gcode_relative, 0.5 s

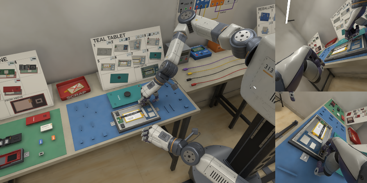R 445 -348 9, 0 0 -100, 100 -1 0, 25, tips 16 19 106, 16 75 108, 6 43 74, -10 40 66, -21 39 60. L 551 -146 54, 34 -54 -76, -41 65 -64, 0, tips 21 -44 80, 18 -48 124, 6 -43 74, -10 -41 66, -22 -39 60. Base. Camera 768 273 772, -28 -67 -69, -92 39 0

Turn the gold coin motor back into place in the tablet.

T1 G91 G1 X0.3 Y2.9 Z0.8 A0.0 B0.0 C0.0 S24.4
